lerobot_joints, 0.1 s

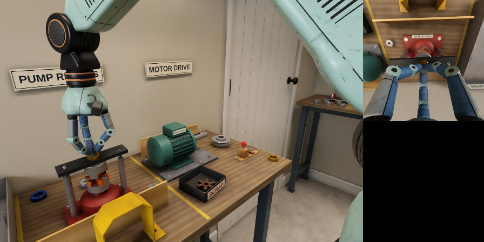R joints -27 25 89 -4 58 -33, 468 241 176, 0 1 -100, 47 88 1, 8, tips 0 -11 143, 10 6 144, -11 6 144. Torso joints 282. Base. Camera -28 329 390, 77 -55 -31, -58 -81 -2
{"j1.pos": -27.2, "j2.pos": 25.5, "j3.pos": 89.3, "j4.pos": -3.7, "j5.pos": 58.4, "j6.pos": -33.2, "grip.pos": 6, "thumb_x.pos": 0.0, "thumb_y.pos": -11.3, "thumb_z.pos": 143.2, "index_x.pos": 10.5, "index_y.pos": 6.4, "index_z.pos": 143.8, "middle_x.pos": -10.8, "middle_y.pos": 6.1, "middle_z.pos": 143.6, "t1.pos": 282.5, "forward.pos": 0.0, "left.pos": 0.0, "turn_left.pos": 0.0}

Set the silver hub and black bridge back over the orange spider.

{"j1.pos": -26.7, "j2.pos": 25.4, "j3.pos": 89.2, "j4.pos": -3.4, "j5.pos": 58.5, "j6.pos": -33.7, "grip.pos": 7, "thumb_x.pos": 0.0, "thumb_y.pos": 5.3, "thumb_z.pos": 133.3, "index_x.pos": -15.3, "index_y.pos": -5.5, "index_z.pos": 124.5, "middle_x.pos": 16.1, "middle_y.pos": -6.4, "middle_z.pos": 123.6, "t1.pos": 282.6, "forward.pos": -0.1, "left.pos": -0.2, "turn_left.pos": 0.0}
